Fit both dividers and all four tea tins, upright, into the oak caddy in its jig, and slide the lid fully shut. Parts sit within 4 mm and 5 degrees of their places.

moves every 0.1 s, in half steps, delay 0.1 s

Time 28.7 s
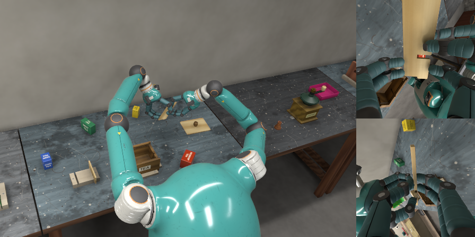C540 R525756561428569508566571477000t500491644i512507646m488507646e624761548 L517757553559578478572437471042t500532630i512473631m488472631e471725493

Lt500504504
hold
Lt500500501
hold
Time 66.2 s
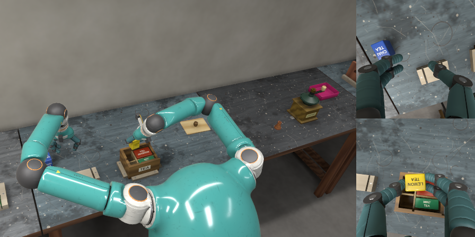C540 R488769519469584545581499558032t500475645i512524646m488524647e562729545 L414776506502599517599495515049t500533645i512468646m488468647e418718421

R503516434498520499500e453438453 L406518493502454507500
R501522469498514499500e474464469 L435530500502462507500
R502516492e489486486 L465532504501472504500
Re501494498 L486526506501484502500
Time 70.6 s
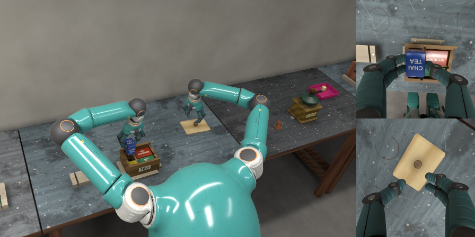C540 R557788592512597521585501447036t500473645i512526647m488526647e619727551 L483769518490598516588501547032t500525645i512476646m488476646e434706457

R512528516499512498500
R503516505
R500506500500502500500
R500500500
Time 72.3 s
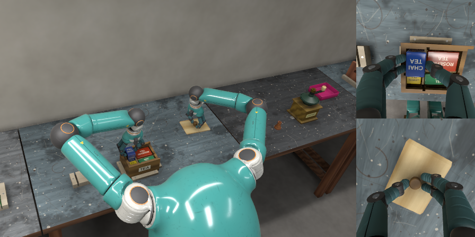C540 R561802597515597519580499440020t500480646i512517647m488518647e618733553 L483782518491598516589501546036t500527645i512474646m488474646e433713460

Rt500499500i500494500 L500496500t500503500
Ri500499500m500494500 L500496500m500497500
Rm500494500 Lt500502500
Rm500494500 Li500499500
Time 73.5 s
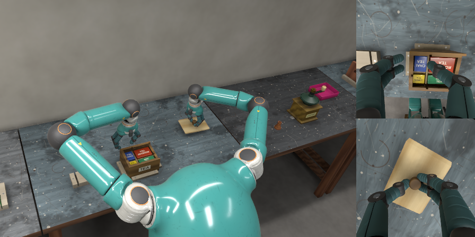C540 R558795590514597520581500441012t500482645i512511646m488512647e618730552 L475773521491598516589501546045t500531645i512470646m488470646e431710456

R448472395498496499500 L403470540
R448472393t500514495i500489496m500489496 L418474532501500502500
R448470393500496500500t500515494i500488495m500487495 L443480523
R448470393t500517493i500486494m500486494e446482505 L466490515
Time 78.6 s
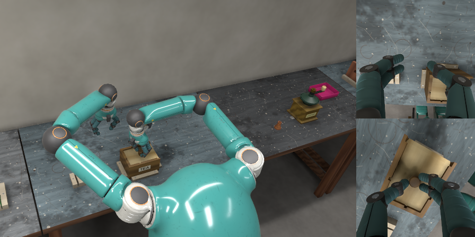C540 R495783519513597519585499447019t500478646i512514647m488515647e554725540 L453765530491598516589501546045t500531645i512470646m488470646e429711452

R494450492t500497500i500509500e496450484
R494440492t500501500e499448483
R494432492e498442479
R495432494t500501500e500442477 Le500500500
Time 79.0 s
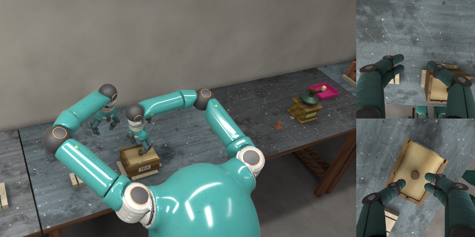C540 R494773517513597519585499447036t500472646i512525646m488525647e554715537 L453765530491598516589501546045t500531645i512470646m488470646e429710452

R497434495e502452480
R499448498e503464484 L500500500
R501468498e501474488
R500486500e498484491
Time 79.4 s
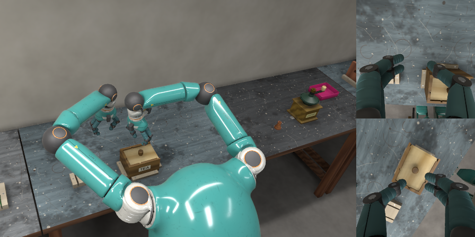C540 R493760516513597519585499447035t500473646i512526646m488525647e554705533 L453765530491598516589501546045t500531645i512470646m488470646e429711452

hold
hold
hold
hold
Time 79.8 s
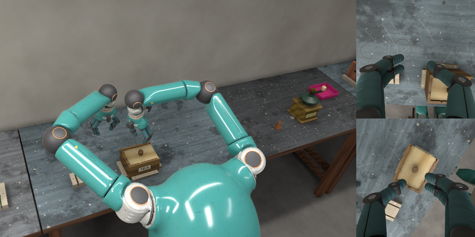C540 R493758516513597519585499447035t500473646i512526646m488525647e554703532 L453765530491598516589501546045t500531645i512470646m488470646e429711452

hold
hold
R500500500
hold
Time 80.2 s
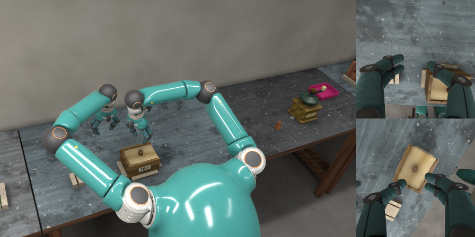C540 R493758516513597519585499447035t500473646i512526646m488525647e554703532 L453765530491598516589501546045t500531645i512470646m488470646e429711452

hold
hold
hold
hold
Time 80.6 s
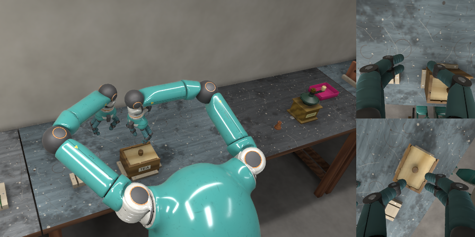C540 R493758516513597519585499447035t500473646i512526646m488525647e554703532 L453765530491598516589501546045t500531645i512470646m488470646e429711452

done
